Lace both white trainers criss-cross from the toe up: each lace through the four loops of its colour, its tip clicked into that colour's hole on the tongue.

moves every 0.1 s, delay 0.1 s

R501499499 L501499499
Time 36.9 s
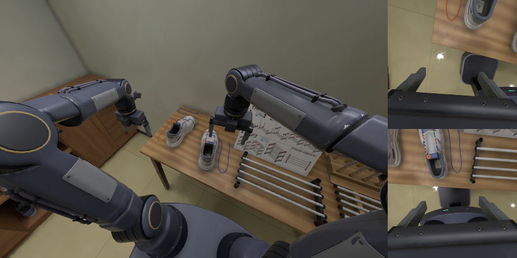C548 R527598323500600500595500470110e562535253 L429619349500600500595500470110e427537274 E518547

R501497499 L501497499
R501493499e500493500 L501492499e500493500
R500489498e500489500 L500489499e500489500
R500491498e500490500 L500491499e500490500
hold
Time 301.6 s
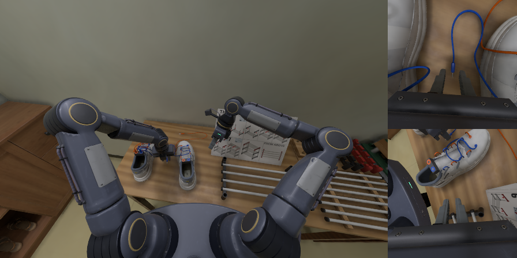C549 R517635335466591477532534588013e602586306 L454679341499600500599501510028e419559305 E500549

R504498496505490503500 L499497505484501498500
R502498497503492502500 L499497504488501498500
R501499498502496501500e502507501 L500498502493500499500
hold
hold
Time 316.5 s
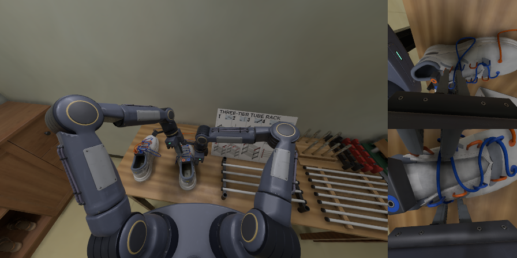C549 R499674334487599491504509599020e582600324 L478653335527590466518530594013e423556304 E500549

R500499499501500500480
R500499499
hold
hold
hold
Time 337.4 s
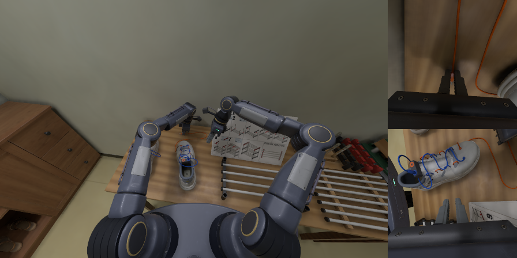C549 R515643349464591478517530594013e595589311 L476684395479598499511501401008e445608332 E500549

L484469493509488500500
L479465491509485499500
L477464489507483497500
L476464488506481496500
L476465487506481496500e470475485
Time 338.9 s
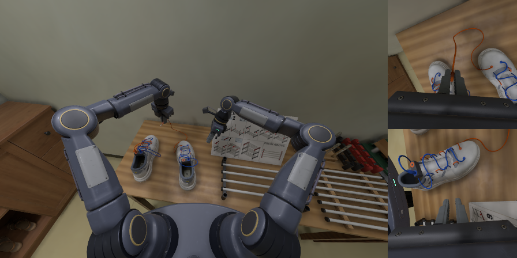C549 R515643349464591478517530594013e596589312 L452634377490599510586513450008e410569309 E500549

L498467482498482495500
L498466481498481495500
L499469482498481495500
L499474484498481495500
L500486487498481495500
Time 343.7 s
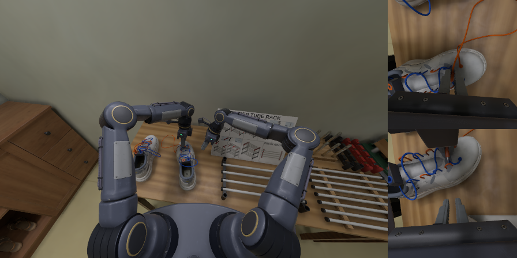C549 R507661350460589479518530594013e594599316 L479662354491595471517530594008e434574321 E500549

R475505501502503509500 L505502496498497490500
R477505501501503508500 L506502497498497490500
R481504500501502507500 L506501497499498492500
R485503500501502506500 L506501497499498494500
R489502500501501504500 L505501497499498495500
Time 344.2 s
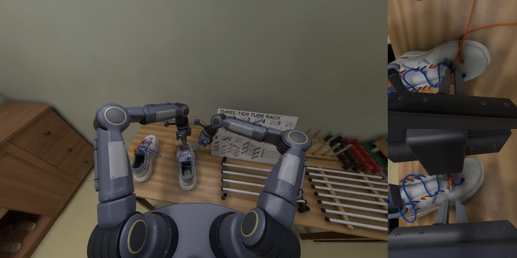C549 R496664351446583483518531594013e592605318 L483663353507594468518530594008e428576321 E500549

R493501500501501502500
R495500500501501502500
hold
hold
hold
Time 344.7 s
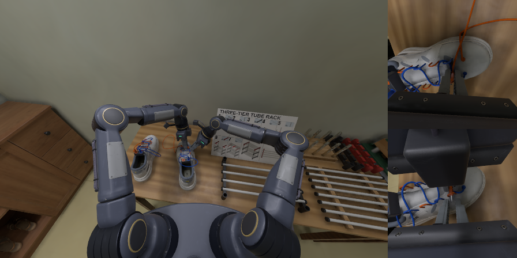C549 R492665351442580485518530594013e592608319 L484664353512594467517530594008e426577321 E500549

R499500499500500500487
hold
hold
R500499499
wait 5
R500499499
hold
R500498499
hold
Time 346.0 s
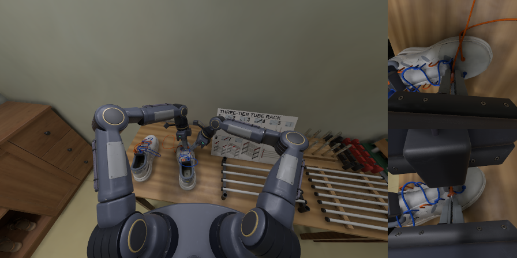C549 R492665351442580485518530594002e592608319 L484664353512594467517530594008e426577321 E500549

hold
hold
R500499499 L500500499500500500510
L500500499500500500505
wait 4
R502499499500499499500 L496496500500500499500
R505499498500499497500 L491491503499499496500
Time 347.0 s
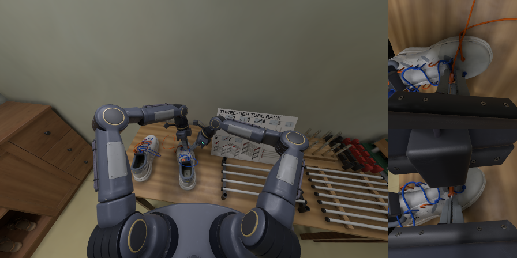C549 R492665351442580485518530594002e592607319 L484664353512594467517531594013e426577321 E500549

R508498498499498495500 L486490504499498493500
R509498498499498493500 L484495503499497491500
R510496498498497490500e490490505 L485500501499497492500
R510495498498496487500 L490502500499498494500
R512493499497496486500 L494501500499499496500e490508500
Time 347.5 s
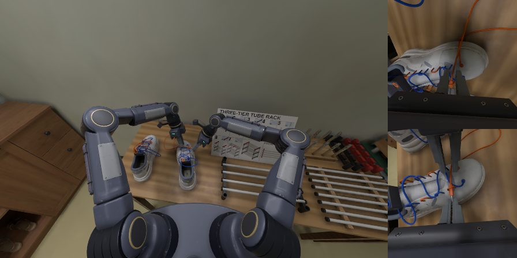C549 R496664351451585482518530594002e590604319 L478662355524591466517530594013e418577318 E500549

R513491499497495485500 L498501499e495507501
R517488499497495485500
R523484499498496487500
R526481499501496489500
R524477498507496491500
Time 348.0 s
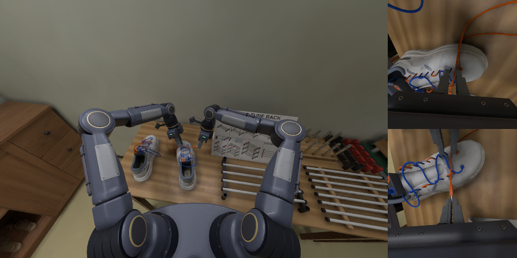C549 R505659351476594475518530594002e583594321 L476662355527590466518530594013e415579318 E500549

R524472496512495491500
R527467495515495491500e513467478 L500499499
R531465496514495492500
R535464496512495493500
R540464496509496495500
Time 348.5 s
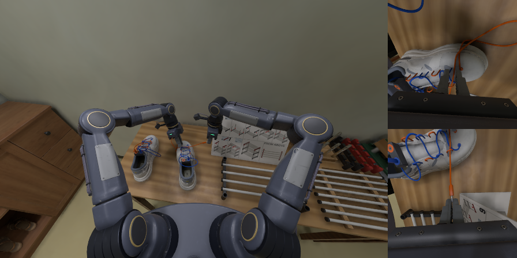C549 R518644349492599492513509599002e588578312 L476662355527590466518531594013e415579318 E500549

R542464495506497498500e523480464
R545464495505498499500e524484462
R546464494504497499500
R545464495504497499500
R545464495504497500500
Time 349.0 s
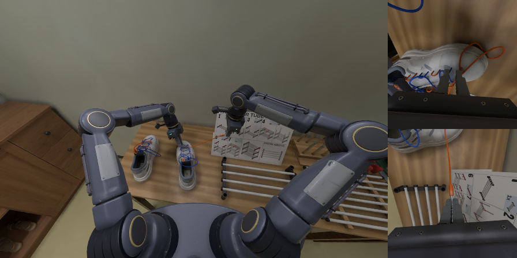C549 R540626348497600505508496600002e600566292 L476662355527590466518531594013e415579318 E500549

R545464495505498500500e512489462
R546464495505498499500e510491464
R546463495505498499500e508492467
R544464495504497499500e506494472
R545464495504497499500e505496474
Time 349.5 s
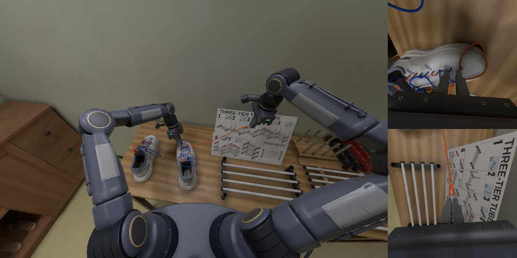C549 R564607346497599513503487599002e606560271 L476662355527590466518531594013e415579319 E500549

R544465494504498499500e503498478
R544464494505498499500e503499482
R543465495505498499500e503500487
R537470496503498499500
R527478496
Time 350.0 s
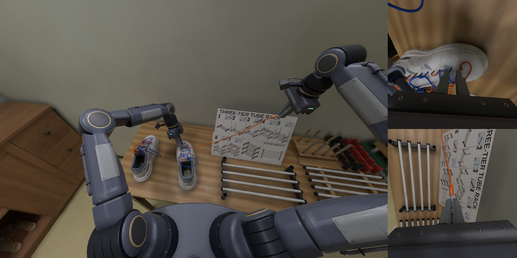C549 R587589343497598521498479598002e608558260 L476662355527590466518531594013e415579319 E500549

R515487497e495495498 L498494501
R506494498 L494483505
L491471510
L488462513
L490467511
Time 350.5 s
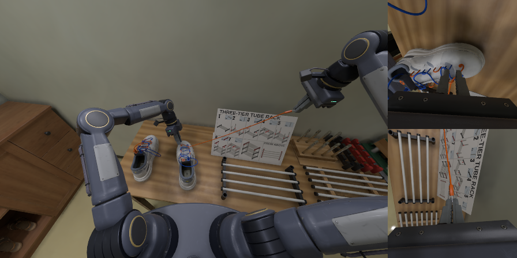C549 R595583343497598522497478598002e607557259 L474656357527590466518530594013e415577317 E500549

L494482505
hold
hold
hold
hold
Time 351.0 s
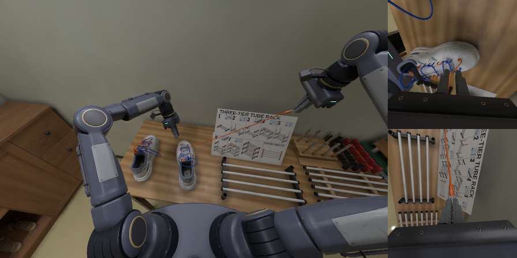C549 R595583343497598522497478598002e606557259 L472648361527590466518530594013e416575316 E500549

hold
hold
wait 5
R491501502501501500500 L499500499501502499500
R483503507500503501500 L498499498502504498500
R470506514500505503500 L497499497503507497500e494503499
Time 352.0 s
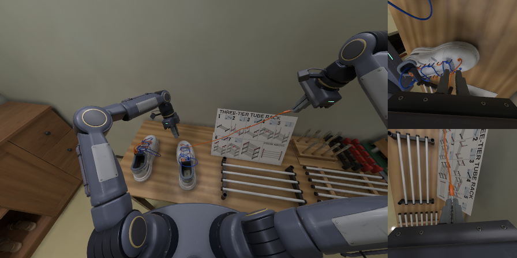C549 R593583344497597522499478597002e606557259 L472648360527590466520530593013e415575316 E500549

R460508520499507505500 L496498496504509496500
R453510523499508506500 L495499495504511495500
R449511525499509506500 L495498495505512495500
R449512526499509506500e491507538 L495498496505512495500
R449511526499509506500e489509541 L496497495505512495500
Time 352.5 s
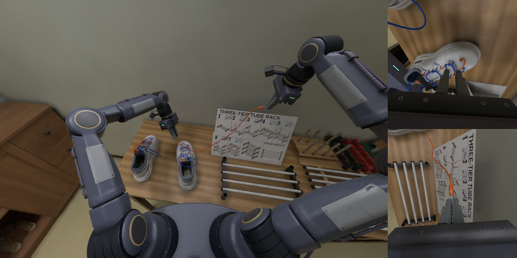C549 R571589355492598521514481597002e602557271 L470647359528590467538521590013e412575314 E500549

R450511525499509506500e487510540 L496498495505512495500
R451511524499509506500e484509538 L496498495505512495500
R453513522499510506500e482509535 L496498495505513495500
R457516520499512505500e482509531 L496498495505512495500
R462520516499515505500 L496498495505512495500
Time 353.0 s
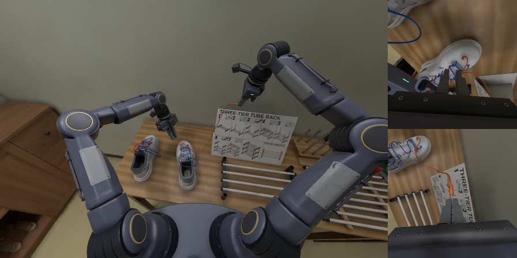C549 R546595368485597520532486594002e595561291 L468647357529591469559508580013e408574312 E500549

R467523512499517505500 L496498495505512495500
R469527510498518505500 L496498495506513495500
R470528509498519505500 L496498495506513495500
R471527509498519505500 L496498496505512495500
R472527509499519504500e488510518 L496498495505512495500e491505498
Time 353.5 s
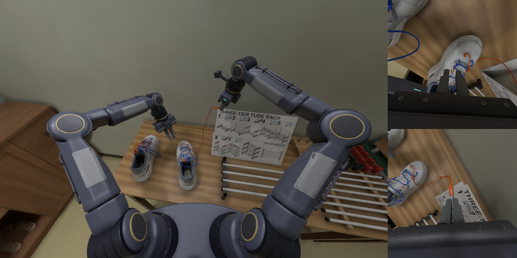C549 R529609375484596521561493579002e588564301 L466646355531591472575495566013e404574309 E500549

R472529508499519504500 L496498495505512496500
R475531505499519504500 L496498495505512496500
R480536501499519503500 L496498495505512496500
R486540497499519502500 L496498495506512496500
R490546493499519501500e495508509 L496498495506512496500
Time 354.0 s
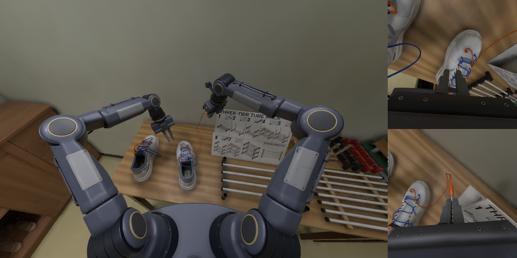C549 R517626378486596524584499554002e582568309 L464645353532591473587483547013e400576307 E500549

R494548490500519501500e496509508 L497498495506513495500
R495548488501519500500e495508508 L497498496505512495500
R496545486501517500500 L496498495505512496500
R497542480501514501500 L496498495506512496500
R500536474502510501500 L496498495506512496500
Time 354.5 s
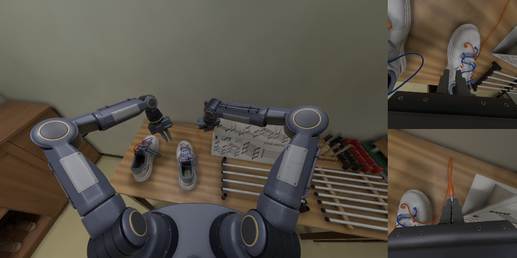C549 R513651372494596528597499525002e579571313 L462645350533591475593473524013e396576304 E500549

R502530469502507500500 L497497495506512496500
R502528465502504500500e501499499 L496498495506513496500e493506497
R502527464502503500500e501501500 L496498495506513496500e492507497
R503527463502503501500 L496499495505512497500
R503526463502503501500 L497498495506512497500
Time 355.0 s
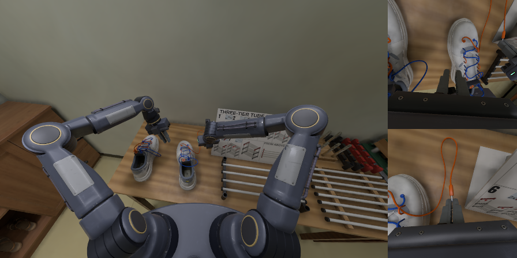C549 R514667356496595532599499515002e578570313 L460644349535591477593464500013e392578302 E500549

R502526464502503501500 L497498495506512496500
R501524469 L497498496506512496500
R502520475501502500500 L496498496506512497500
R502516483e499513509 L497498495506513497500
R501512488 L496498495506513496500
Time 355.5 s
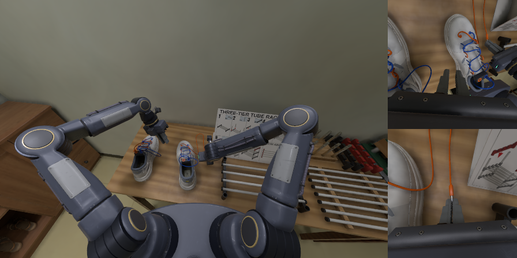C549 R515679341497594535599499511002e576572315 L458643347535591479588460475013e389579299 E500549

R501508493 L496498495506512496500
R502505496500500500526 L496498495506512497500e493507496
L497498495506512497500
L497498495506512497500
R500495500 L497498495506512497500
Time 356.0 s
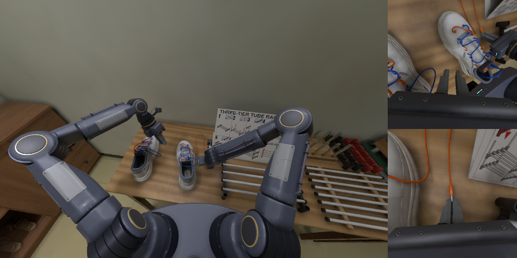C549 R516683338497594535599499511002e576576317 L456642345537591481578459453013e385581296 E500549

R500492500498500500500 L497498495506513497500
R500491502494500499500 L496498495506513497500
R500492505489500498500 L496498495507512497500
R499494508485500498500 L496498495507512497500
R499496509483500499500 L497498495506512497500
